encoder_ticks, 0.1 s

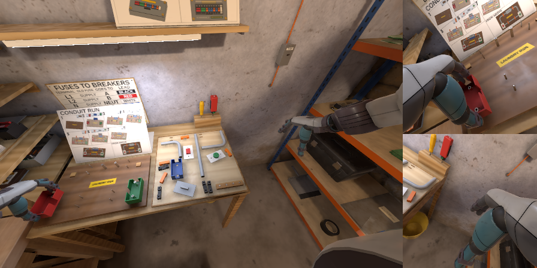R joints -2 130 -25 128 22 -15 104, 501 -481 1064, 0 0 -100, 100 0 0, 119, tips 21 -14 152, 30 130 154, 6 130 155. L joints 43 107 -72 120 41 -19 58, 418 601 939, -1 1 -100, -100 -6 1, 93, tips 21 -2 153, 34 -115 155, 9 -115 155. Torso joints 544. Base. Head -8 45. Camera 141 -11 1526, 70 -10 -71, -14 -99 0
2029,3530,1760,3506,2301,1875,3236,119,21,-14,152,30,130,154,6,130,155,2542,3268,1233,3408,2511,1835,2708,93,21,-2,153,34,-115,155,9,-115,155,544,0,0,2048,1959,2559

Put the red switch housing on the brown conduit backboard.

2029,3530,1760,3506,2301,1875,3236,119,21,-14,152,30,130,154,6,130,155,2545,3270,1227,3410,2505,1837,2713,79,24,-46,149,32,-93,156,8,-94,153,544,0,0,2048,1959,2559
